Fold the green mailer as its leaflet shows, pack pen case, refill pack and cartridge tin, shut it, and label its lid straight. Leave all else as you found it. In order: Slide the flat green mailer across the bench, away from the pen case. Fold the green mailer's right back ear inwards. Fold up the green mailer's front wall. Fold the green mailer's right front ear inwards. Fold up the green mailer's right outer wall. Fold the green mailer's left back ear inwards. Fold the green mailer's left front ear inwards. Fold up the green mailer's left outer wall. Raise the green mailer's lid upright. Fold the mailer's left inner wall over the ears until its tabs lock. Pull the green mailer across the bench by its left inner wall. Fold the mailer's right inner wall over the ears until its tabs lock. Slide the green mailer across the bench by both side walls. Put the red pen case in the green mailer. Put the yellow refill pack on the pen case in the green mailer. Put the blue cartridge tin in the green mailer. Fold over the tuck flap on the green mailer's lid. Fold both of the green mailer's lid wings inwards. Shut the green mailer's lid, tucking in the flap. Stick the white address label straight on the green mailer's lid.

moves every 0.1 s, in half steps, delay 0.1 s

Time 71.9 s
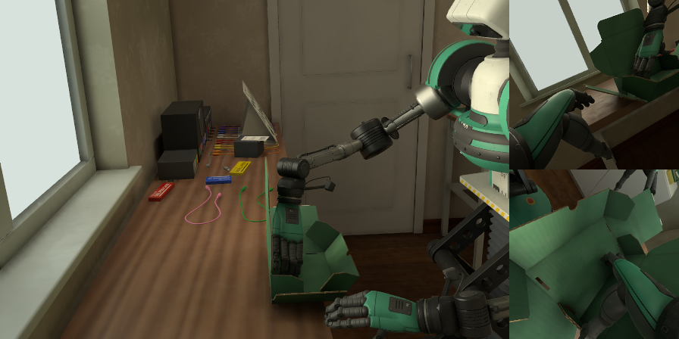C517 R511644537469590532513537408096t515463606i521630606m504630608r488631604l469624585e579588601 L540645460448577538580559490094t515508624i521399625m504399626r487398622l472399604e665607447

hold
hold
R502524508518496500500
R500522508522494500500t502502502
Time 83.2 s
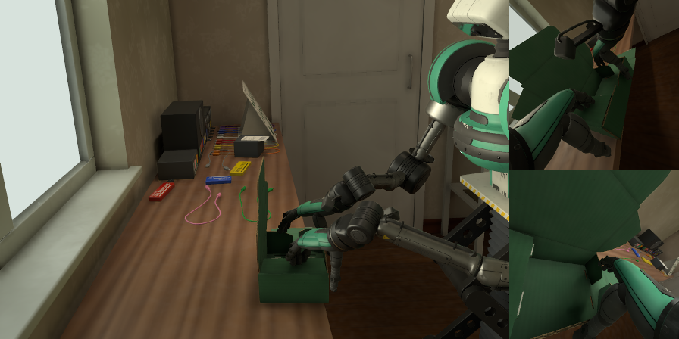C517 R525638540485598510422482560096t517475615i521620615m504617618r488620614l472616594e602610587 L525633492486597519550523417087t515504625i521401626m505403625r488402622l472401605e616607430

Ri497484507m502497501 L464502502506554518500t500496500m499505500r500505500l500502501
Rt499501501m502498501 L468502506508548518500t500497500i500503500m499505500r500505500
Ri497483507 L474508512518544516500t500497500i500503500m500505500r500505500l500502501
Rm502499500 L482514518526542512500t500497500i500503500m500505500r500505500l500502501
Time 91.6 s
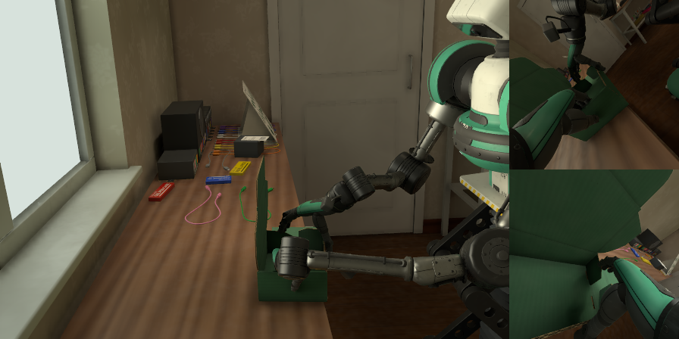C517 R525637540485598511422481560096t515475616i521618617m505619618r488620614l472616594e602610587 L513641490487595529482526405014t516446623i521417626m504418624r488418622l472411609e592599437

L498502508482496502500t504471483r500505499
Lt504469482i500513499r500502500
Rt501500500 Lt504468480i500513499m500510499l500501500
Lt505467480
Lt505466479i500514498m501511498
R504518504496496490500t500501500 L498504502506502498500l500501500
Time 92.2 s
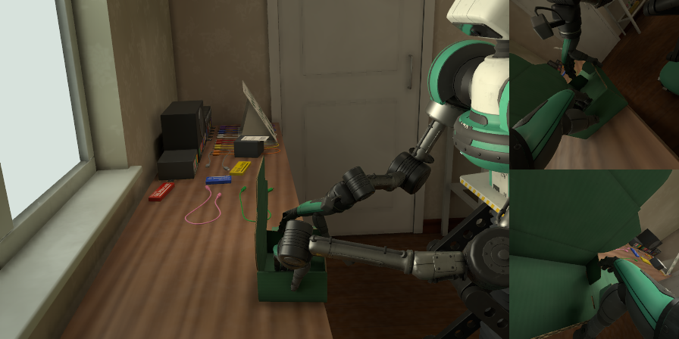C517 R525637540485598511422481560096t516475616i521618617m505619618r488620614l472616594e602610587 L513640490485597519484517403013t516447623i521418625m504420624r488420622l472413610e593599436

R506518506496492490500 L498504498518504496500
R504518504496492490500i500480506 L498502498524504496500
Rt499500500 L498502498524504496500t504468480r500503500l500501500
Ri500481506 L498500496524504496500
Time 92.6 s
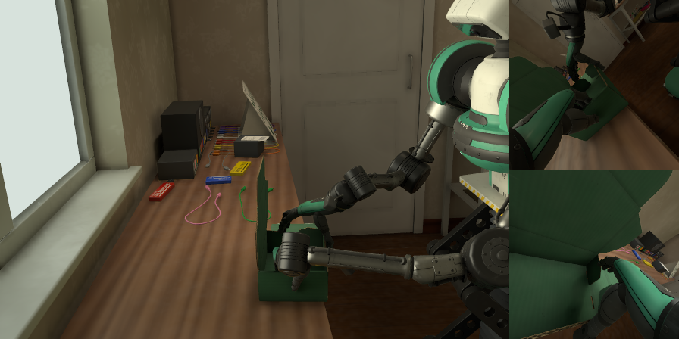C517 R525637540484598510420481557096t517476616i521618617m505619618r488620614l472616594e603611589 L514641490487594530482528406013t516446623i521418625m505419624r488420622l473414610e592599437

L496500496524502496500t503470482m500513498r500505499l500501500
Ri500501500 L498500498516502498500
Ri500515496 L500498500t501473483i500518498m500514497r500503499l500501500
Ri500516495l500501499 L502498500492498502500
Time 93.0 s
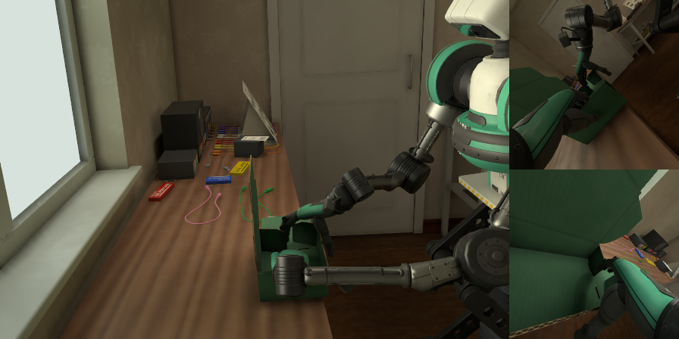C517 R525640541488599509419485557096t515476616i521602622m504619618r488620614l472616594e603611589 L513641490490589545480543412012t517444622i521415625m504418625r488420622l473415610e591600439

R502498500i500510496 L502498504482496502500
Rl499500500 L502500504476496502500t500474484i500519498l500501500
Ri499503498 L502500504474496504500e504492482
Ri499503498 L502500504474496504500
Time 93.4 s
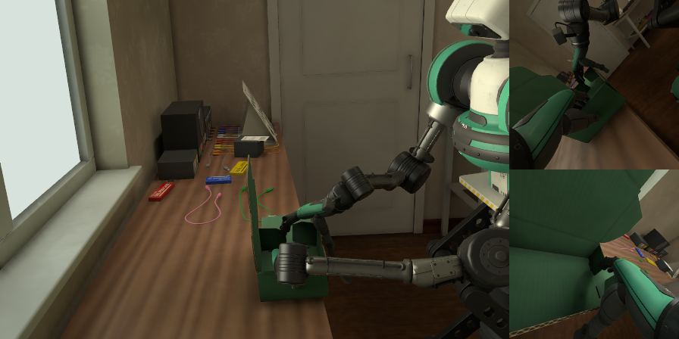C517 R525640541488599508419486557096t515475616i522616618m504619618r488620614l472616594e603611589 L513641490488593534482532407012t517445622i521416625m504419625r488420621l473416610e592600438

Rm500499500l500501499 L502502506476496502500
L502502504486496502500t501472483i500516499r500501500l500501500
Ri499503499 Lm501512498r500499500
L500504498498500500500
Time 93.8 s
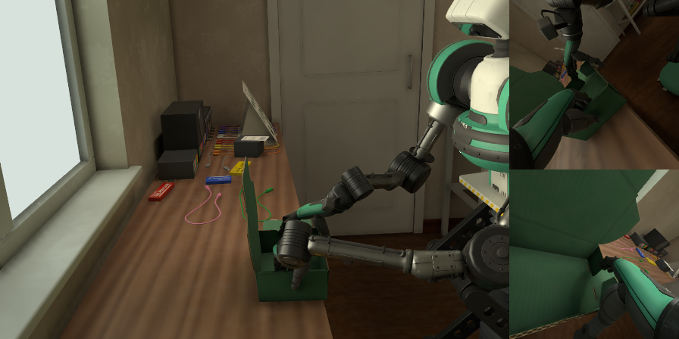C517 R525640541489599508419486557096t515475616i522618616m503619618r488620614l472615595e603610589 L513640491485597519484517403012t516446622i521417625m504420624r488421621l473417610e593598435

Li500516498r500501500
Lr500503500
Rm501499500
Ri498502498 Lt500472483r500500501
R500498502 Lr500498500
hold
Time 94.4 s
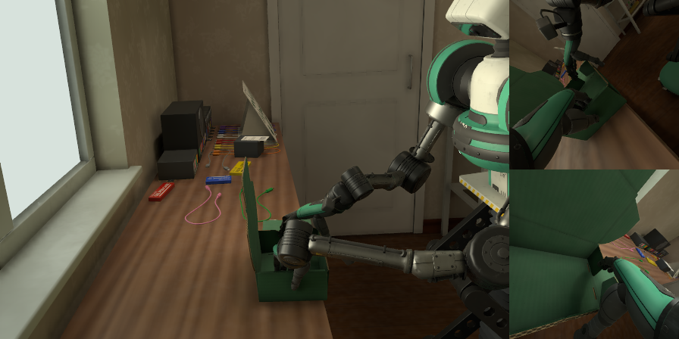C517 R525640541489599508419486557096t515475616i522618617m503620617r488620614l472615595e603610589 L513640491485597519484516403012t516446622i521417625m504420624r488421621l473418610e593598435

Rm502499500 Lr500501500
Lr500504500
hold
R498490500m502498501 Lr500499500
R496470502i498503499
R492462506500496500500
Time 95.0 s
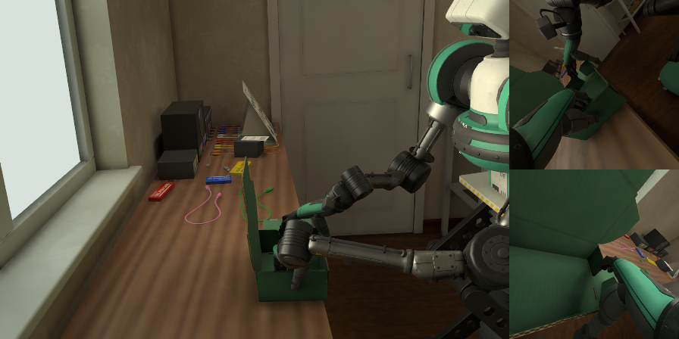C517 R525639541489599508419486557096t515475616i521618616m503619617r488620614l472615595e603610589 L513640491485597519484516403012t516446623i520418625m504420624r487421621l473418610e593598435

R482474512500488500500i498503499 Lt500471482m500511498r500501500
R476494516500484502500
R480514516500488502500i498504498m503498500
R488522508i497505498
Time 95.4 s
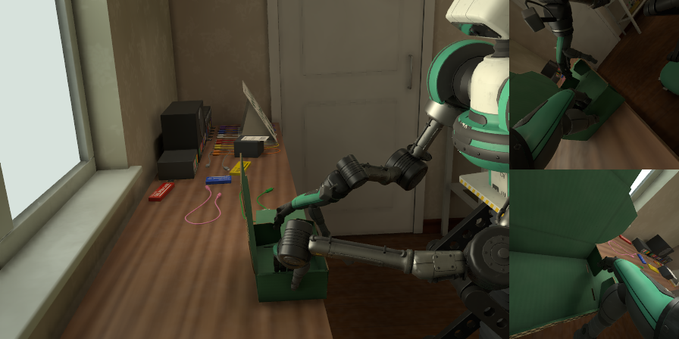C517 R522634543488599507415486550096t515475616i522617617m503619618r488620614l472615594e602609592 L513640490485597519484517403012t516446623i520417625m503421623r488421621l473418610e593598435

R498518500500504500500 Li502516499r500498500
R502512494500510500500i497505497m503497501
R504510494500512500500
R502506496502510502500m503496501 Lt499472483r500503500
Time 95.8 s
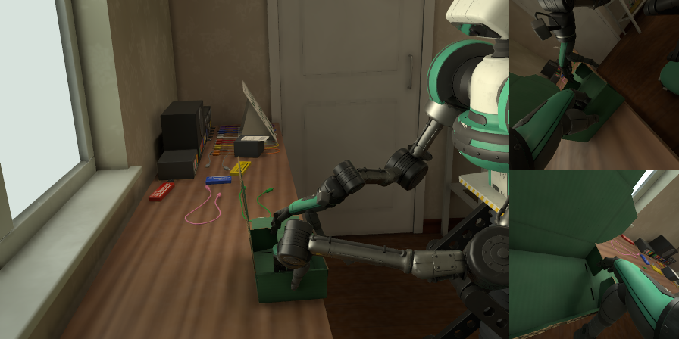C517 R521638543488599507415487551096t515475616i522617618m503621617r488620614l472615594e602609592 L513640491485597519484516403012t516445622i520416625m503420624r487420621l473418610e593598435

R502502498i496505497 Lr500505500
R500500500500502500500m504495501 Lr500503500
Ri496506496 Lr500497500
hold
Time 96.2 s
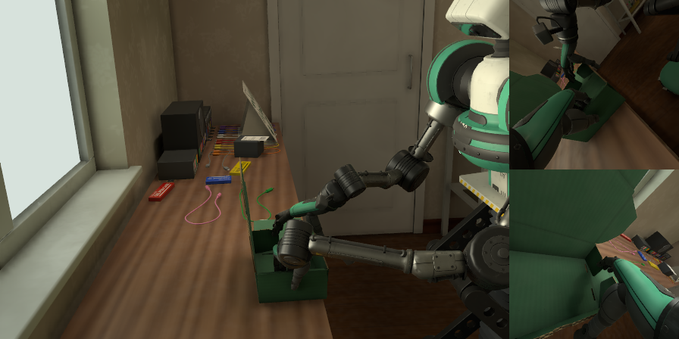C517 R521639543488599508417486555096t515475616i522617617m503620617r488620614l472615594e602610590 L513640491485597519484516403012t516445622i520416625m503420624r487422622l473418610e593598435

R500488502500498500500t500495497i495511492m504500498r500504497l499504496
R500466504500496500500m504500497 Lr500503500
R498458506502490500500i495512492m504500498l499504496e488490518 Lm502511498r500505499
R494474510502482502500i494510492m505498499 Lt498472483r500503500
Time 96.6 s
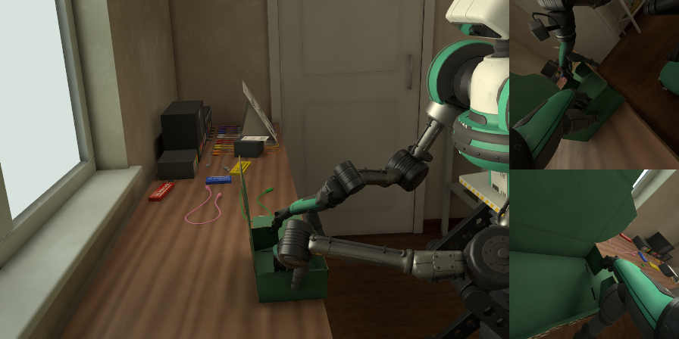C517 R521636543489599507416487553096t516471613i522620615m503623615r488623612l472616593e602609591 L513640490485597519484516403012t516446622i520416625m503420624r487420621l473418610e593598435

R492494514500478502500i494510493m505496501 Lr500497500
R490500516500476500500
R490508514500476500500m505494502l500502498
R490522512500480502500m505493502 Lr500502500
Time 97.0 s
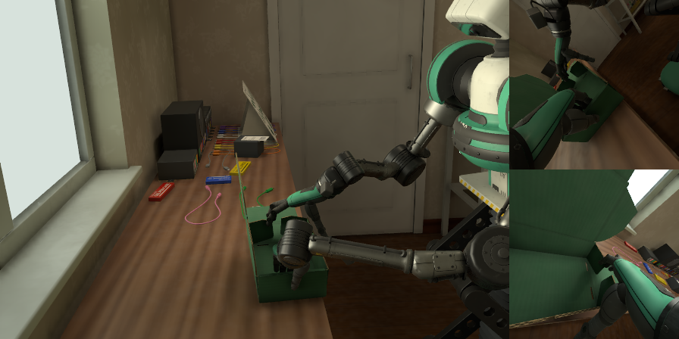C517 R520633546488599506409486539096t516470613i522623613m503626612r488624611l471618592e602607598 L513640491485597519485517403012t517446622i520416625m504421623r487420621l473418610e593598435

R494530504500494502500m505493503 Lr500505500
R496524490500514500500m505492503 Lt496472483r500503500
R498514478500528500500i494508495 Li502518498r500497500
R498508474500534500500i493508495m505492503
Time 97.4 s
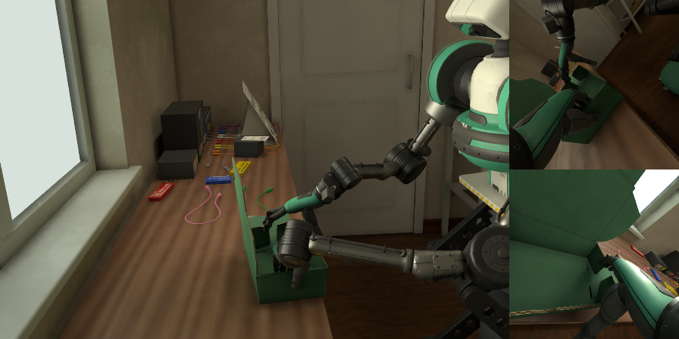C517 R518639546487599505407487535096t516470613i522623613m503625613r488624611l471619590e603608599 L513640491485597519485517403012t517445622i520416625m504421624r487423621l473418610e593598435

R498506480500528500500
Rm506491504 Lr500503500
R500502500 Lt496474484r500506500
Lr500503500
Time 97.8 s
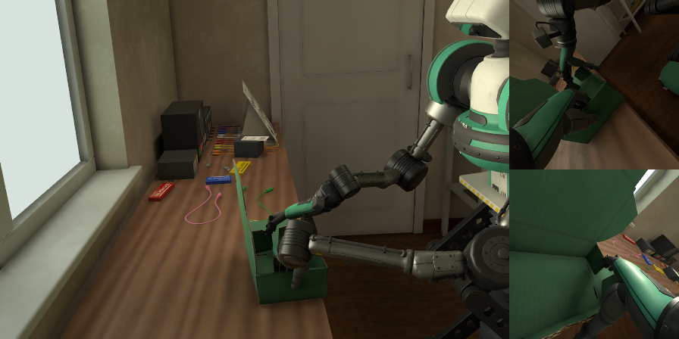C517 R518640542488599507415487551096t515470613i522622614m503625614r488624611l471619590e601609590 L513640491485597519485516403012t517444622i520415625m504420624r487420621l473418610e593598435

Rm506491503 Lr500497500
R500488502500498502500t500495496i492515487m507497498r500505495l499505495 L500504502498498498500t497485492i501510499m501506499r500498500
R500466504498488502500t500492492i492518483m507500495r500507493 L498500508498492498500t500499499i500501500m500501500r500501500
R498460508496478502500t500493493i492519482m507501495l499504495e496490536 L498498514498486500500t500499500i500501500m500501500r500503500l500501500
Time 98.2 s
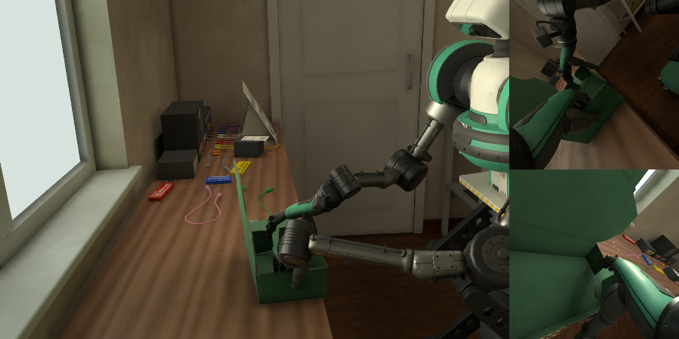C517 R518638542488599506414486549096t515468611i522624612m503627612r488626609l471621588e602609592 L513640491485597518487516402013t517445622i520415625m504419624r487421621l473418610e593599435

R492476510494470502500t500497497i492516484m507498498l499504496e502488548 L496498516498484500500t500499499i500501500r500504500l500503500
R486494510494464504500e508488550 L494498516500484500500i500501500m500501500r500504500l500504500
R484500508492462504500i491510489e512486550 L494498516500482500500r500504500l500504500
R486502508492462504500t500501500i491507492m506492504e512484550 L496496512500486500500t499496499r500504500l500504500
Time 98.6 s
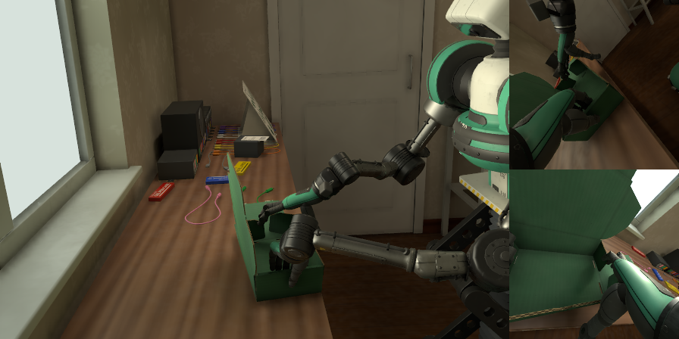C517 R516635544486599500406487531096t515463606i522634603m504633605r488631604l470624584e602607600 L512640494483597516497516401016t518448623i520415625m504419624r487424621l473420610e594600436

R486500508492464504500i492506494e510480548 L498496506500494500500r500504500l500504500
R490500506492470502500i492504496m506493505 L500498502500498500500t500494498r500504499l500504500
R496498502494484502500i493503497 Lr500505499l500504500
R500500500i494502498m506493505 Lt500493497l500505500
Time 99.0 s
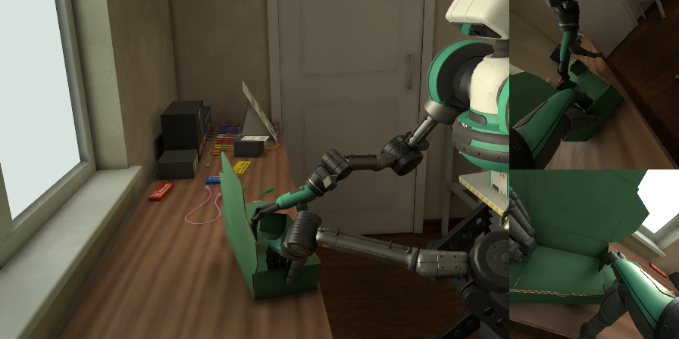C517 R513635545486599492401487507096t515464606i520636602m505631606r488631604l469625583e604603609 L511639496482597515504516401016t517448623i520415625m504420624r487426622l473425610e595600436

Ri494501498m505494504 Lr501505499l500505500
Ri494501499 Lt500492497l500505500
Ri495500499 Lt499492497i501501501r501506499l500504499
R500498500i495500499m505496502 Lt499491496m500501500l500503499
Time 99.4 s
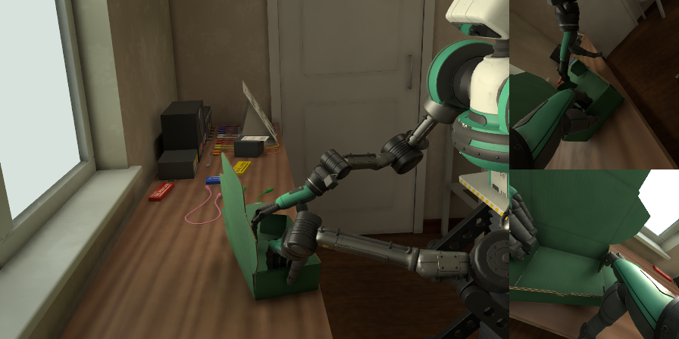C517 R513635545486598490401486505096t515464606i520634604m504628609r488631604l469625583e604603610 L511639495482597515504516401015t517448623i520415625m504420624r487426622l473431610e595600436

Ri495500499m505497502 L502498500i500501500
Ri495500499m505498501 Lt500490496r500506499l501502500
Ri496500500m505499501 Lm501501500r500507499l501502500
Ri496500500m505500500 Lt500489495
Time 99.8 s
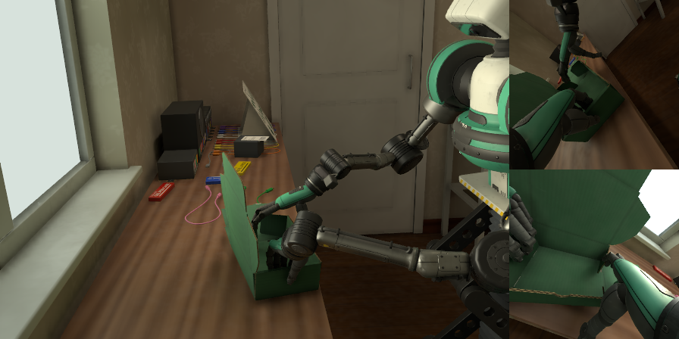C517 R513635545486598490401486505096t515464606i520632605m505627610r488631604l469625583e604603610 L512639495482597515503515401015t517448623i520415625m504420624r487426622l473433609e595600436

Ri496499500 Lt500488495l500503500
Ri497499501m505501500 Lt499490495i500498500m500499501r501505498l501500500
R502494500i497498501 L500500500t499493494i500495500m500496500r501502499l500497500
R502490500m504502499 L500502500t498494494i500495500m500495500r501501499
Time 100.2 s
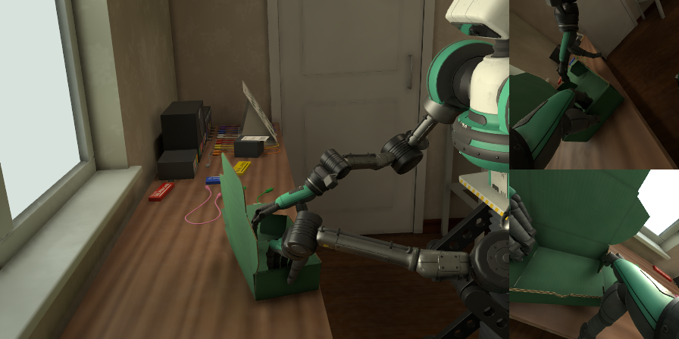C517 R513635545486598490401486505096t515464606i520632605m505628610r488631604l469625583e604603610 L512639495482597515503515401015t518447623i520414625m505419624r487426621l473433609e595600436

R500492500i497498501 Lt497497496i500498500r500501499l500497500
R500496500i497498501 Lt497499497i500502500m499500500
Rm504503498 Lt498499498i500504500m499502500l500499500
Lt499499499i500504500m500504500r500501500
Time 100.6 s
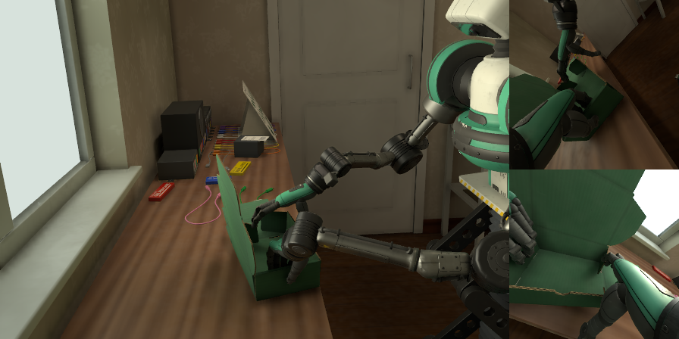C517 R513634545486598490401486505096t515464606i520631606m505628610r488631604l469625583e604603610 L511639495482597515504516401020t516448620i520412625m504416624r487425621l473430609e596601436

Ri497497502m503503498 Lt498513503i501500500m500503501r500499501l500498500
Lt499513504m500508501
Lt500509503i500501500m500499501r500496501l500489500
Ri498498501m502502499 Lt501496499i500506500m501500500
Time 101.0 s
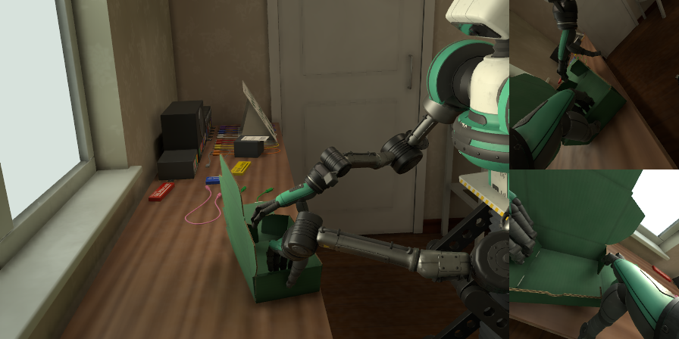C517 R513634545486598490401486505096t515464606i520629607m505630608r488631604l469625583e604603610 L511639496482597515504516401028t515460623i521413625m504421625r487424622l473428609e596601436

Lt502487496i500509500m500500499
Ri499499500m502502499 Lt501491497i500506500m500502500
Ri499500500 Lr500501500
Rm501501499 Li500505500r500502500l500501500
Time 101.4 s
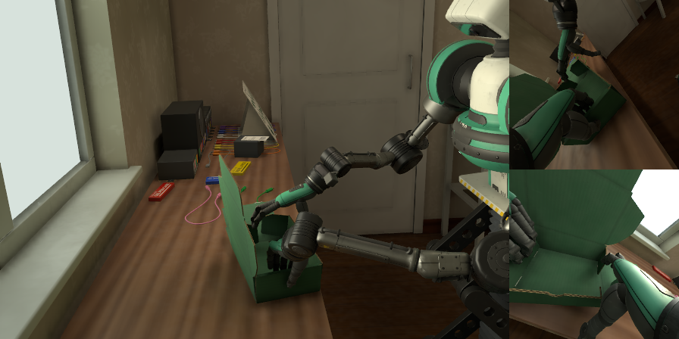C517 R513634545486598490401486505096t515464606i520628608m505631608r488631604l469625583e604603610 L511640495482597515504516401023t516456623i521416625m504420625r487421622l473419609e596601436

R500502502 L500498502498498500500t500492497i500507500m500502500
R502516508494500498500i499500500 L498498504494490500500t502483492i499513499m500505499r500502499
R502532514488500496500i500501499m501500500 L496500504492482500500t503476488i499516498m500507498
R502538516486500498500m500499500 L496500506490478498500i499515498m500507498r501500500
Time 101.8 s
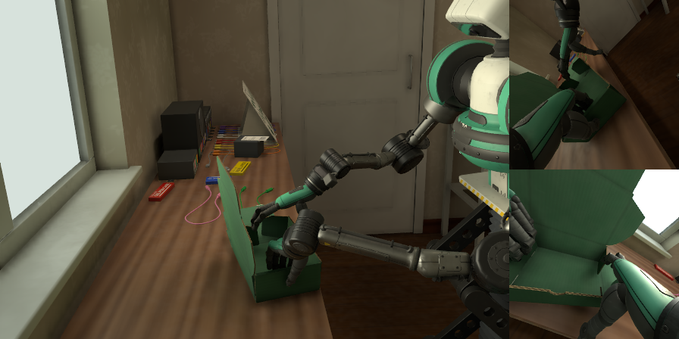C517 R514638547487598486401488506096t515464606i520629607m505632607r488631604l469625583e606603611 L511640496481598510511512401014t515450620i521420625m504423625r487424621l473419609e596601436

R502534514488500498500 L496500506490478498500t503480490i499516497m500508498r500504500l500502500
R502520510 L496500500498488500500t504481490i499517497m500510498
R502506504498500500500i501500500m499499501 L500502496504498502500t505480489r500505499
Rl500499501 L500502496504500502500t505479488i500518497m500510498r500502500l500502500
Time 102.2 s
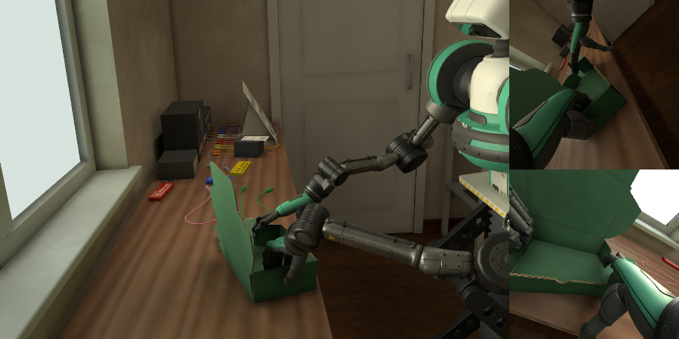C517 R514642549488597480401489506096t515464606i520630607m505631607r488631604l469625583e609603613 L510640496481598505521509403011t514449620i521422625m504424624r487426621l473421609e597601436

Rl500500501 L500500498t505475485i500519496m500510497l500501500
Lr500499500
Rl500501499 Lt505474485i499520495m501510497r500503499l500501500
Li499520495m501511497r500505499l500502500
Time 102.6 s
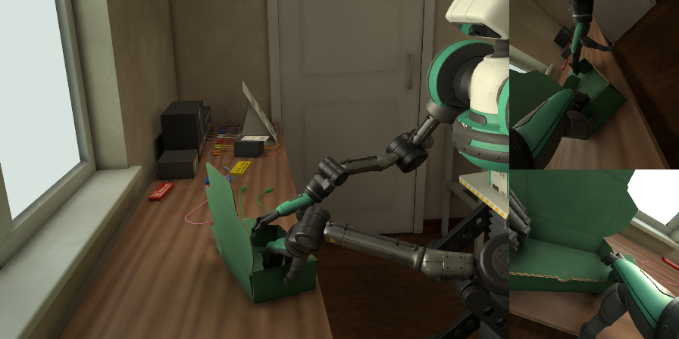C517 R514642549488597480401489506096t515464606i521630607m504630608r488631604l469625584e609603613 L510640496481598507520511403006t515446620i521425625m504426624r487426621l473422609e598602435

Ll500503500
Lt505477486i499519495m500511497r500504500
R494486498500498500500 Lt504482490i499515497m500509498
R480456498502494500500 Lt503488495i499511498m500507499r500502500
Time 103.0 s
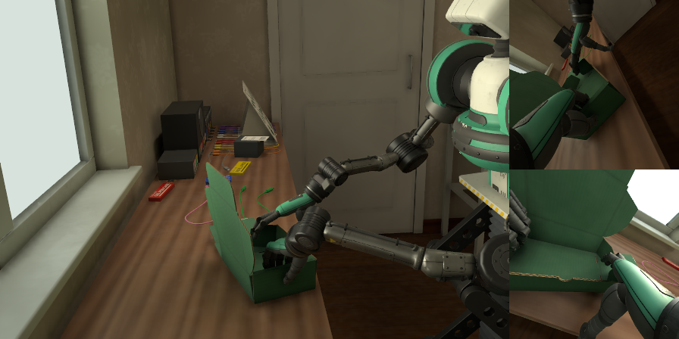C517 R514642549488597480401489506096t515464606i521630607m504630608r488631604l469625583e609603613 L510640496481598507520511403003t515445620i521426625m504428624r487429621l472425609e598602435

R464448500504486502500 Lt503491497i500508499m500505499r500499500
R448472504508478504500 Lt502494498m500504499
R438498508510472504500 Lt502495498i500507499
R436506508510470506500 Lt501495499r500502500l500502500
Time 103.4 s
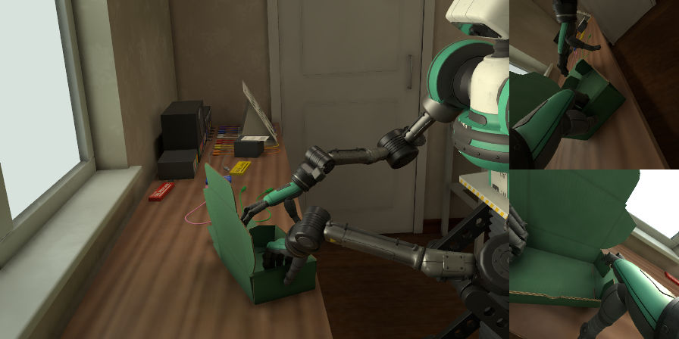C517 R505635549489598483401488493096t515464606i521630607m504630608r488631604l469625583e602600613 L510640496481598506520510403004t515447622i521426625m504428624r487429621l472425609e598602435

R448504508508476506500 Lt501496499i499506499
R474502504
Lt502493498i499507499m500506499l500503500
R502500500500500500500 Lm500505499
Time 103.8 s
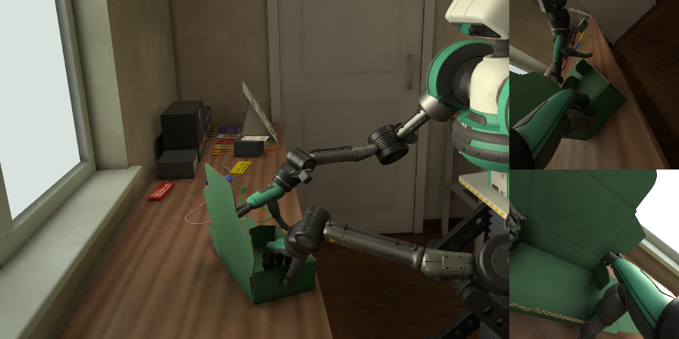C517 R496636550489598487403486479096t515464606i521630607m504630608r488631604l469625583e594596612 L510640496481598506520510403005t515448623i521426625m504428624r487430621l472427609e598602435

hold
Lt501493497r501501500
hold
R500500500
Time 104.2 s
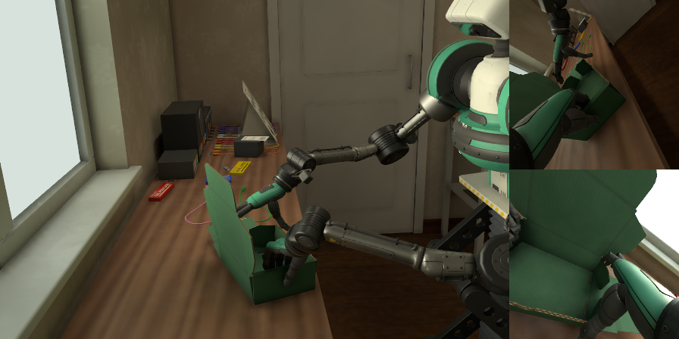C517 R496636550489598487403486479096t515464606i521630607m504630608r488631604l469625583e594596612 L510640496481598506520510403005t515448623i520427625m504429625r488430621l472429609e598602435

R500512502500498500500
R500524500
R504524490500510500500
R510520478500524498500
